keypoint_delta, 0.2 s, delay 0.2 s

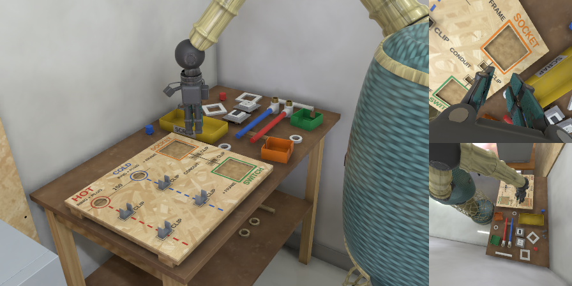R -82 610 1173, 0 100 3, 4 -3 100, 34. Base. Camera 739, -2 50 87, 100 3 0

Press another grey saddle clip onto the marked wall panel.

R493500581482501508515500501 B500500500
